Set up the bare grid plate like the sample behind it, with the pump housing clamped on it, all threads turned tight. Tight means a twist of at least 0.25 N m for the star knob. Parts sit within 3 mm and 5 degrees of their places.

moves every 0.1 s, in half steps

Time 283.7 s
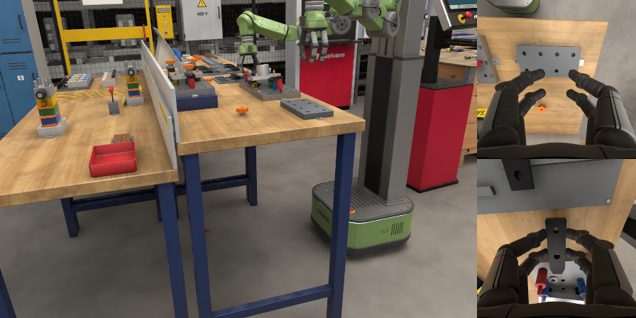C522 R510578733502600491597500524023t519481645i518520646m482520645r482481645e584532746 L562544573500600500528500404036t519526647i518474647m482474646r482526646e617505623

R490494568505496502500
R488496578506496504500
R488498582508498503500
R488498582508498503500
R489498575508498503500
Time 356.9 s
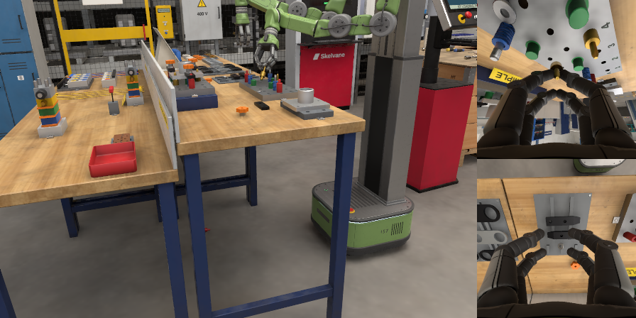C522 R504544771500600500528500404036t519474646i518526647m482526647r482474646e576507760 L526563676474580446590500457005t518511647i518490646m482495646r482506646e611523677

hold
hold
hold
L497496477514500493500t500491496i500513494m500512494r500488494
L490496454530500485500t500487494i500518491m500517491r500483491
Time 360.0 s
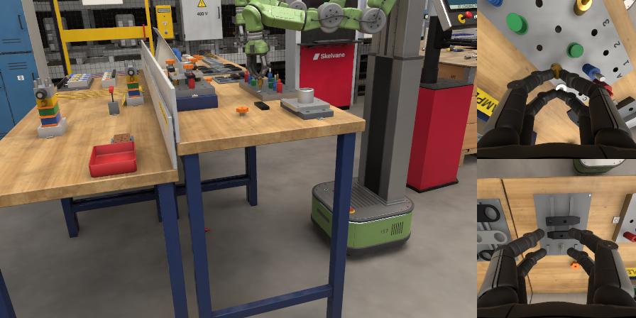C522 R504544771500600500528500404036t519474646i518526647m482526647r482474646e576507760 L519569653506600505590497456004t518510646i518490646m482496646r482506646e593512653

L504500498504500498500
L504500498
L504504498502500499500
L502506499
L502508499
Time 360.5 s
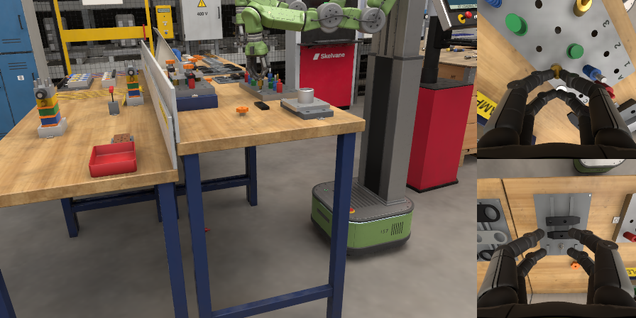C522 R504544771500600500528500404036t519474646i518526647m482526647r482474646e576507760 L519571653508599507590496456004t518510646i518490646m482496646r482506646e592512653

L504506498
L504508498
L504508498
L504508498
L504508500
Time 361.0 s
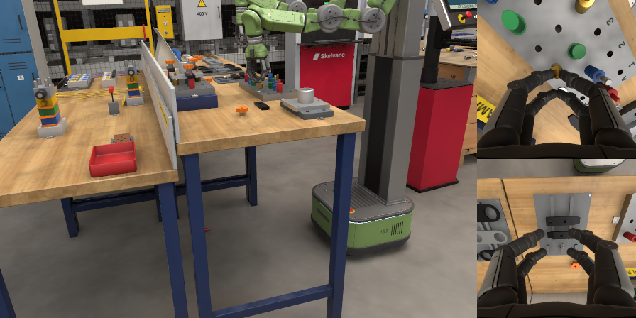C522 R504544771500600500528500404036t519474646i518526647m482526647r482474646e576507760 L519573653507599507590497456004t518510646i518490646m482496646r482506646e592513653

L504508500
hold
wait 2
Lt500493497i500510496m500509496r500491496
Lt500501500i500501500m500501500r500499500
Li500499500m500499500r500501500
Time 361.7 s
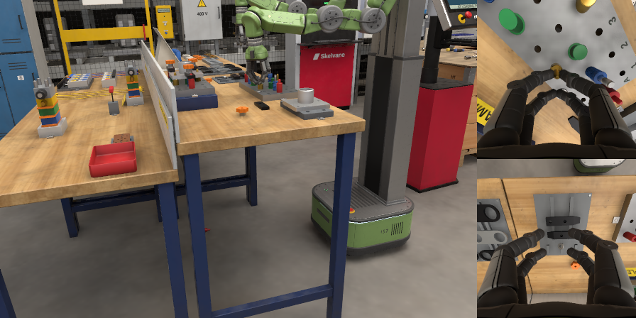C522 R504544771500600500528500404036t519474646i518526647m482526647r482474646e576507760 L519575653507599507590497456006t518511647i518489646m482495646r482507646e592514653

Lt500501500i500499500m500499500r500501500
L504500498t500502499i500498499m500498499r500502499
Lt500503500i500498500m500498500r500502500
Lt500507500i500492500m500489500r500509500
Lt500505500i500492500r500509500
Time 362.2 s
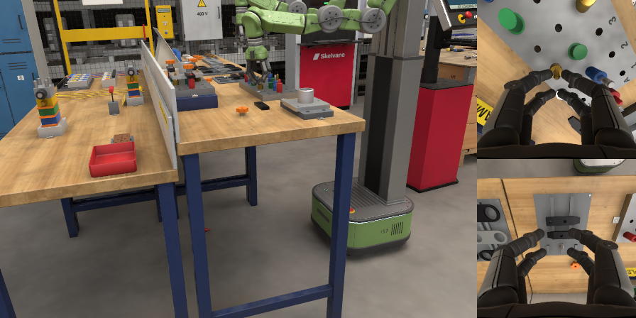C522 R504544771500600500528500404036t519474646i518526647m482526647r482474646e576507760 L519575653507599507590497456015t518516647i518485646m482490646r482511646e592514653

Li500496500m500491500r500508500
Lt500501500
hold
hold
R509500473t500504500i500495500m500495500r500504500 L502474499
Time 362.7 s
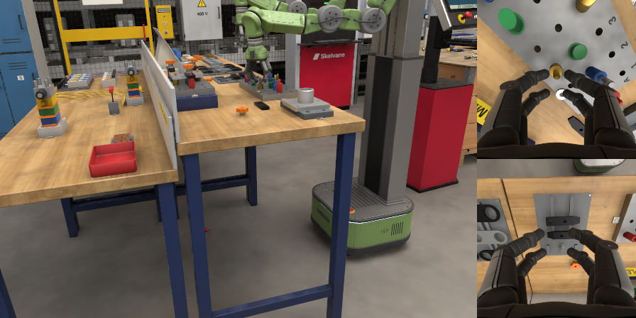C522 R504544771500600500528500404036t519474646i518526647m482526647r482474646e576507760 L519574653508599507590496456022t518519646i518481646m482481646r482519646e592514653

R516504444e513504478 L502446499
R523508414t500504500i500495500m500495500r500504500e522508464 L504426498e495470498
R529508391t500504500i500495500m500495500r500504500 L510424488t500504500i500497500m500496500r500503500e497478495
R532512378t500504500i500495500m500495500r500504500 L528450454500500500500t500509500i500491500m500491500r500509500
R531508376t500504500i500495500m500495500r500504500 L543476417499502503500t500514500i500486500m500486500r500514500
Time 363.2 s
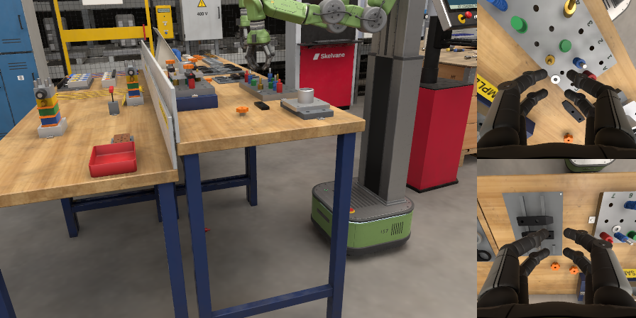C522 R510547745500600500528500404021t519481646i518518647m482518647r482481646e582510750 L523559647506600507590497455034t518525647i518476646m482476646r482524646e594508651

R531512376t500504500i500495500m500495500r500504500 L557498397496502502500t500513500i500486500m500486500r500514500
R531512376t500504500i500495500m500495500r500504500 L561502390496502502500
R532512378t500504500i500494500m500495500r500504500 L560506389496504502500
R531512381t500504500m500496500r500504500e501508475 L558506389496504502500e535528459
R528520389t500504500r500504500e504502478 L559506391496502502500e534520460
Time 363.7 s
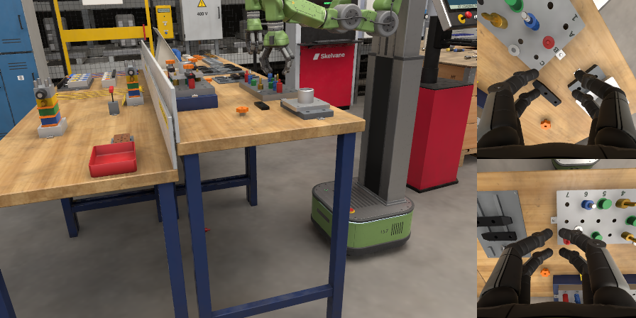C522 R518551712500600500528500404008t519488646i518511647m482511647r482486646e586514738 L538560617503600504588499453056t518536646i518464646m482464646r482536646e606514641

R525530400r500504500e502502479 L560506393496502502500e533510463
R519548427t500504499i500492497m500492497r500507498 L559504391496504502500
R513566455t500501500i500499500m500499500r500501500 L560506393495504503500
R506568481498502501500r500500501 L557504397495502503500
R503560496i500503501m500503501 L553504406496502502500
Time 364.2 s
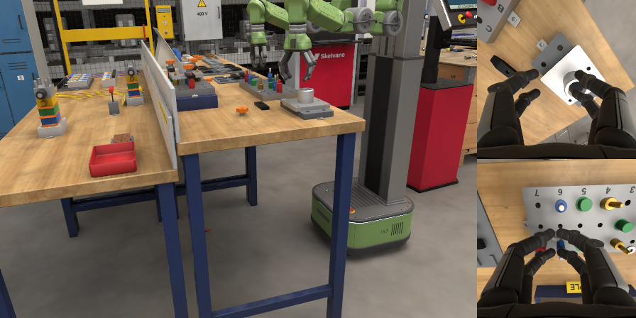C522 R521565698500600500527500404002t519490646i518508646m482509646r482490646e588521732 L553561588501600502587500451056t518536646i518464646m482464646r482536646e614517630

R502546504 L539502431496502502500
R502532504 L525500460
R502518504 L514498479
R502512504 L508498489
R501506502 L504498495
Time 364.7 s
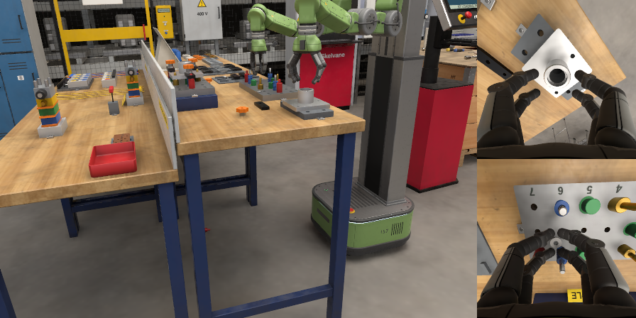C522 R521572698500600500527500404003t519490646i518510647m482510646r482490647e589526732 L558562579500600501587500450056t518536646i518464646m482464646r482536646e616518626

R501504502 L504498498
hold
R502500504 L503498501
hold
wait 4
R499498503 L502498504
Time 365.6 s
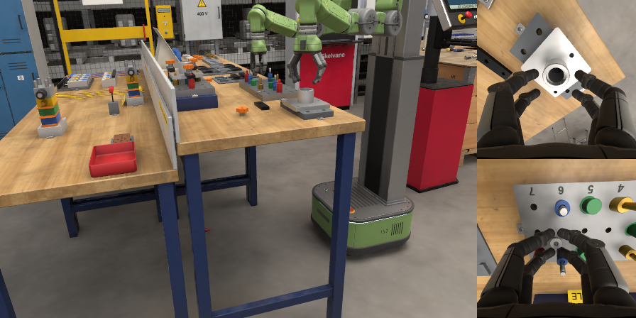C522 R521573698500600500527500404003t519490646i518510647m482510646r482490647e589527732 L558562578500600500587500450056t518536646i518464646m482464646r482536646e616518625

hold
R502500504
L502498504
hold
R501500502
R501510502
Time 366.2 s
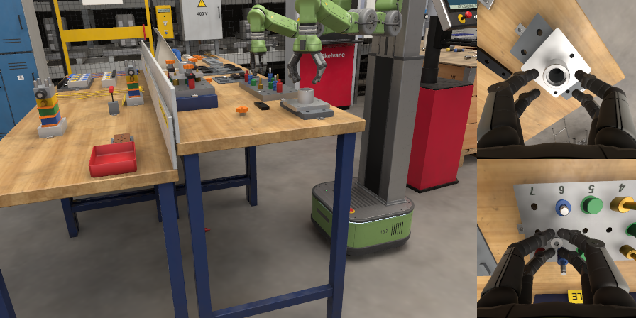C522 R521573698500600500527500404003t519490646i518510647m482510646r482490647e589527732 L558562578500600500587500450056t518536646i518464646m482464646r482536646e616518626

R504522503
R504528503500498500500
R504524503
R504514503
hold
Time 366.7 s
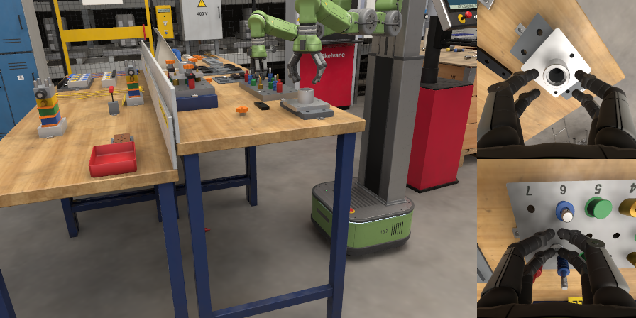C522 R521579698500600500528500404003t519490646i518510647m482510646r482490647e589530733 L558562578500600500587500450056t518536646i518464646m482464646r482536646e616518625

R501498502
hold
hold
R501502502
R501506502
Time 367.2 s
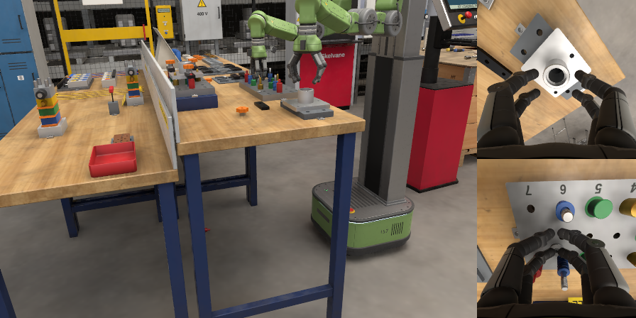C522 R521579698500600500528500404003t519490646i518510647m482510646r482490647e589530733 L558562578500600500587500450056t518536646i518464646m482464646r482536646e616518625

R501508502
R501508502
hold
R501500502
hold
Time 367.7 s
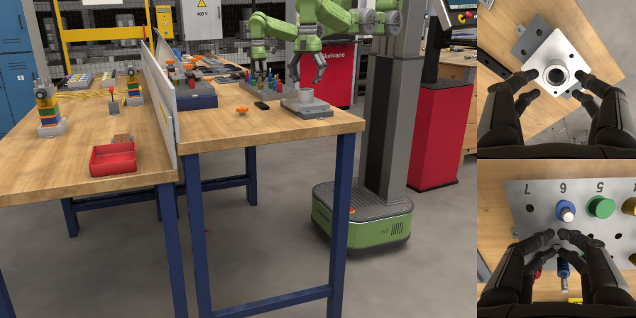C522 R521580698500600500528500404003t519490646i518510647m482509646r482491646e589531732 L558562578500600500587500450056t518536646i518464646m482464646r482536646e616518625

hold
R504500503
hold
Rr500498500
hold
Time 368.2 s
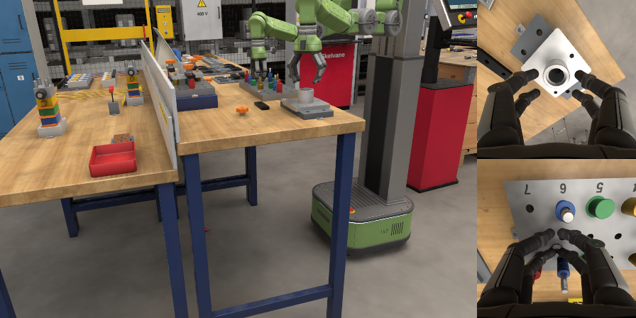C522 R521580698500600500528500404003t519490646i518510647m482509646r482490646e589531733 L558562578500600500587500450056t518536646i518464646m482464646r482536646e616518625

Rr500498501
R502500504
R502502504500502500500m500501501
R504504507
R503504514
R502504521
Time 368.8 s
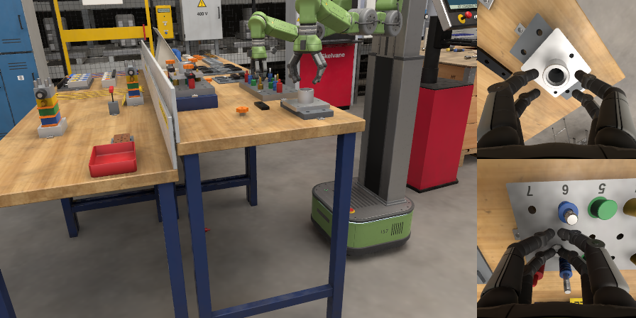C522 R521580700499600500527500404003t519490646i518510647m482509646r482490646e590531733 L558562578500600500587500450056t518536646i518464646m482464646r482536646e616518625

R502504526
R500504527
R500504527
R500504527r500501500
R498504528
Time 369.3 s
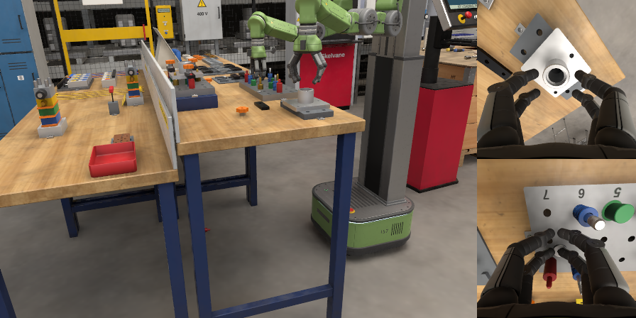C522 R521580706500600500528500404003t519490646i518510647m482510646r482489647e591532736 L558562578500600500587500450056t518536646i518464646m482464646r482536646e616518625

R498504528m500501500
R500504527
R501504524
R505504522m500501501
R510504520
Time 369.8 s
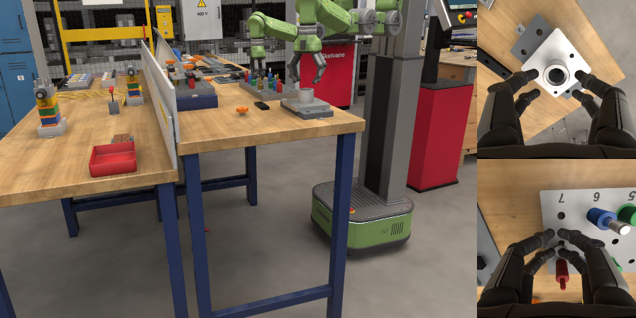C522 R521580711500600500528500404003t519490646i518510647m482511646r482490647e592532738 L558562578500600500587500450056t518536646i518464646m482464646r482536646e616518625

R514504518m500500501
R517504516
R520504512
R523504511
R525504510
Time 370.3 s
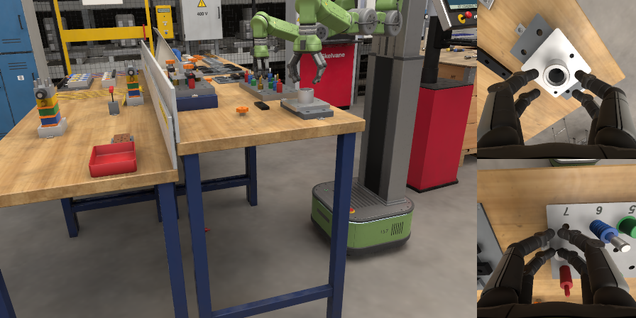C522 R525580714499600500527500404003t519490646i518510647m482509646r482490647e596533740 L558562578500600500587500450056t518536646i518464646m482464646r482536646e616518625

R524504508m500502502
R524502508m500502501
R517492507m500500499
R509482504m500499499
R503474501
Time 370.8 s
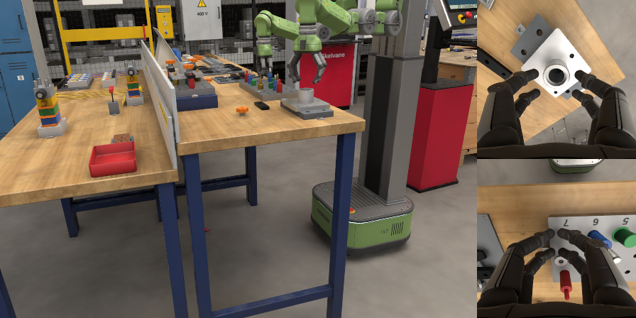C522 R529578715500600500527500404003t519490646i518510647m482510646r482490647e600533741 L558562578500600500587500450056t518536646i518464646m482464646r482536646e616518625

R503474501
R501478502
R501482502
R501486502
R503490501
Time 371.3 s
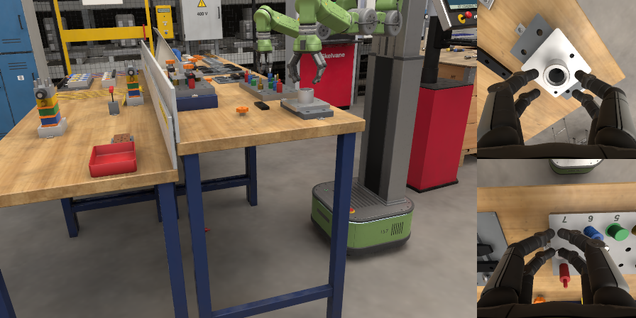C522 R529574715500600500527500404003t519490646i518510647m482510646r482490647e599530741 L558562578500600500587500450056t518536646i518464646m482464646r482536646e616518625

R503494501
R501496502
hold
hold
hold
R504474503
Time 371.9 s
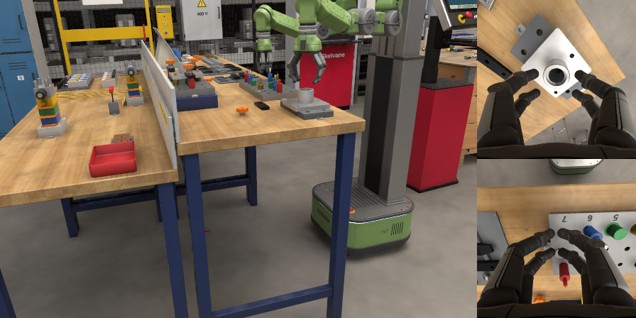C522 R529573715500600500527500404003t519490646i518510647m482510646r482490647e599530741 L558562578500600500587500450056t518536646i518464646m482464646r482536646e616518625

R504448503 L501498502
R499428503
R488422504t500497500i500503500m500503500r500497499e474458493 L501498502
R455434505t500491500i500509500m500509500r500491499 L501498502498502501500
R420452507t500486500i500514500m500514500r500486500
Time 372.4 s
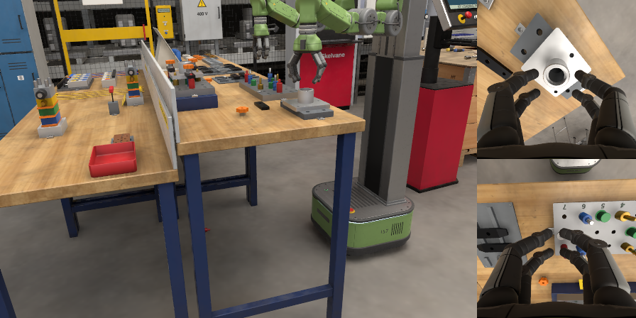C522 R523555715500600500527500404014t519484646i518515646m482515646r482485646e594520740 L558562578500600500586500450056t518536646i518464646m482464646r482536646e616518626

R396470513t500487500i500514500m500513500r500487500 L499500503500500500500
R385480521i500509500
R384484532
R391484547
R410482571 L505496502
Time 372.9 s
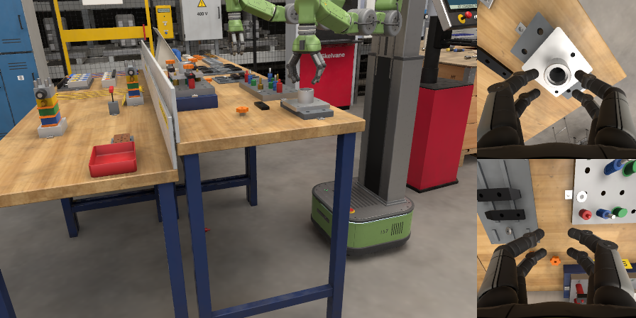C522 R493550723502600500527500404036t519474646i518526647m482526646r482475646e567510738 L557562578500600500586500450056t518536646i518464646m482464646r482536646e616518626

R433482593
R469484610
R504486617499498503500
R533488618
R552486610
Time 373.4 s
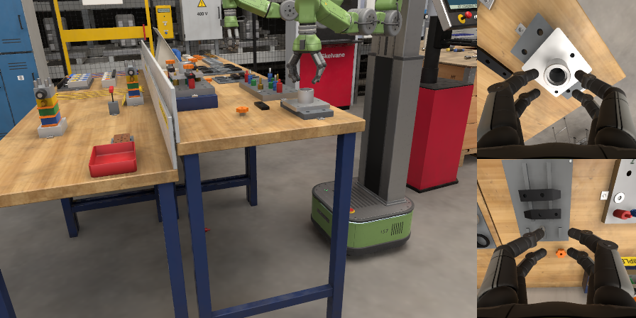C522 R490546753500600499528499404036t519474646i518526647m482526646r482475646e564506751 L558562579500600500586500450056t518536646i518464646m482464646r482536646e616518626

R563486601
R566486590
R555488568
R539494545
R521498523e514488506 Le497502499
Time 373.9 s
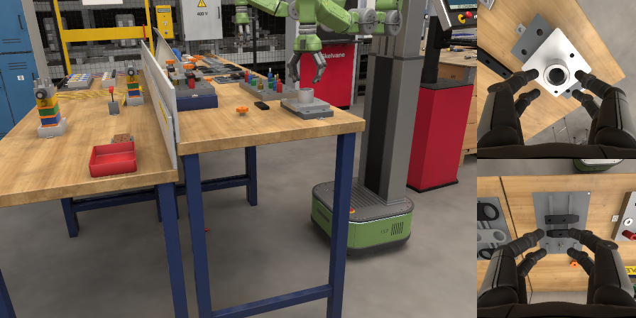C522 R504544771499600499528500404036t519474646i518526647m482526646r482475646e576506759 L558562579500600500586500450056t518536646i518464646m482464646r482536646e616518625

hold
hold
hold
hold
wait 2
R504498498 L504498498
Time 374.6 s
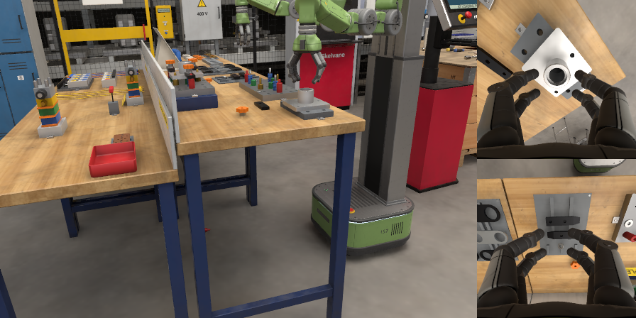C522 R504544771500600500528500404036t519474646i518526647m482526646r482475646e577504760 L558562579500600500586500450056t518536646i518464646m482464646r482536646e616518626

hold
hold
R503498501
hold
L503506501
L503522501
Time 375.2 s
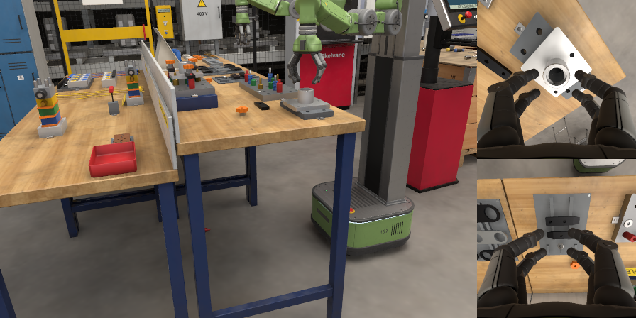C522 R504544771500600500528500404036t519474646i518526647m482526646r482475646e577504760 L558563578500600500586500450056t518536646i518464646m482464646r482536646e616519625

L502534499
L502540499
L503538501t500495500i500505500m500505500r500495500
L503536501t500489500i500511500m500511500r500489500
L503526501t500488500i500512500m500511500r500489500
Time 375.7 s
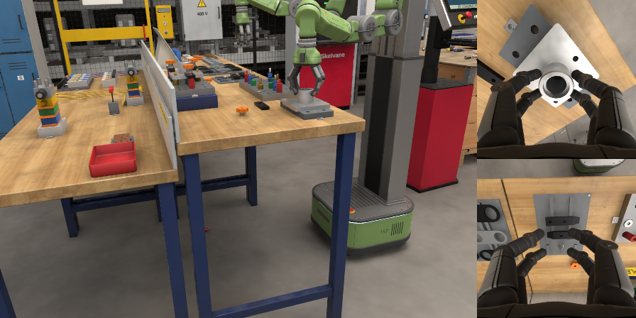C522 R504544771500600500528500404036t519474646i518526647m482526646r482475646e577504760 L558573578500600500586500450042t518528647i518471647m482471646r482529646e617524626

Lt500496499i500505499m500505499r500495499
Lt500487496i500520494m500519495r500481495
L503502501t500475490i500536484m500535485r500465485
Lt500469486i500544477m500544478r500457478
Li500543478
Lt499473489i500539482m500538482r500462482
Lt499471487i500542479m500542479r500459479
hold
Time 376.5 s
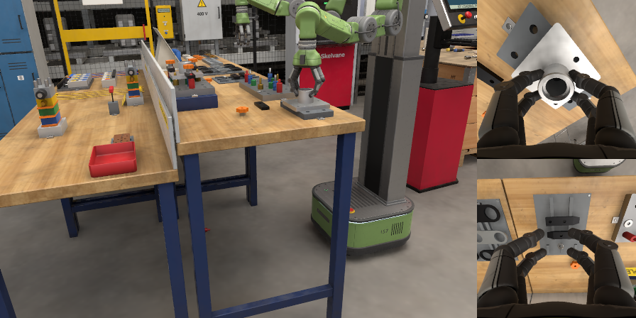C522 R504544771500600500528500404036t519474646i518526647m482526646r482475646e577504760 L558574578500600500586500450036t519525646i518474646m482474646r482525646e617525626

L503486501
L502462504
L497436515
L490424534
L484428562
